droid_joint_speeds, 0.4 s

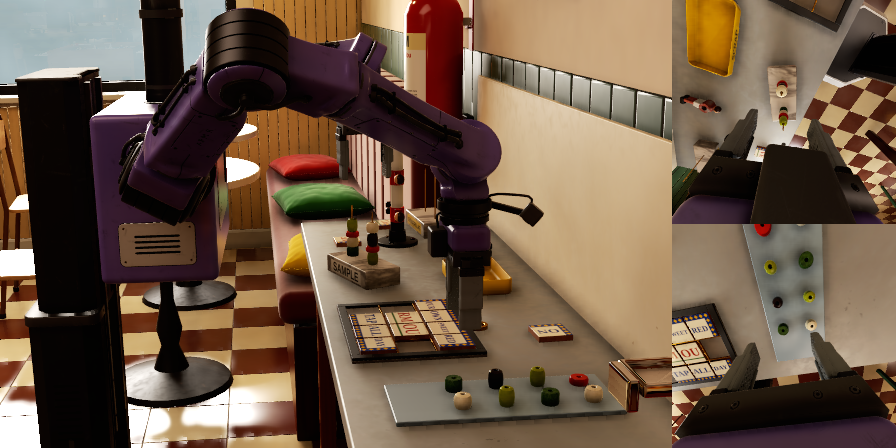R joints 151 47 20 113 100 75 11, 460 -300 882, 0 1 -100, 3 -100 -1, 72. L joints 141 71 59 127 -29 -116 13, 379 263 972, 0 0 -100, -98 -20 0, 72. Torso joints 646. Base. Camera 230 -1532 1296, 5 97 -23, 100 -6 -2

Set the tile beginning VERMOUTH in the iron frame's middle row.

[0.00, 0.00, 0.00, 0.00, 0.00, 0.00, 0.00, 0.23, 0.40, 0.70, -0.37, -0.11, 0.03, -0.72, 1.67, 0.23, 0.000, 0.000, 0.000, 0.000]
